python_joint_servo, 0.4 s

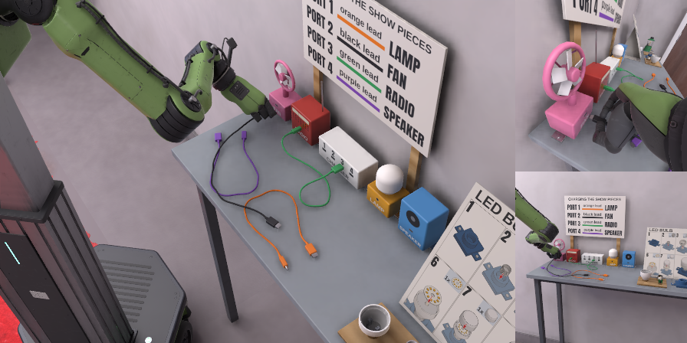R joints -20 45 104 -98 148, 290 -527 26, 30 -30 -91, -64 -77 4, 2, tips 18 34 107, 19 57 108, 7 45 62, -10 44 56. Torso joints 818. Base. Camera -874 -830 1127, 65 19 -74, 20 -98 -8
arm.servo_j([-0.356, 0.782, 1.817, -1.710, 2.592])
arm.gripper.move(0.002)
arm.move_thumb(0.018, 0.034, 0.107)
arm.move_index(0.019, 0.057, 0.108)
arm.move_middle(0.007, 0.045, 0.062)
arm.move_ring(-0.010, 0.044, 0.056)
torso.move(0.818)
base.move(0.000, 0.000, 0.000)

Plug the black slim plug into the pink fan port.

arm.servo_j([-0.337, 0.782, 1.790, -1.694, 2.578])
arm.gripper.move(0.000)
arm.move_thumb(0.019, 0.044, 0.102)
arm.move_index(0.021, 0.046, 0.101)
arm.move_middle(0.007, 0.046, 0.062)
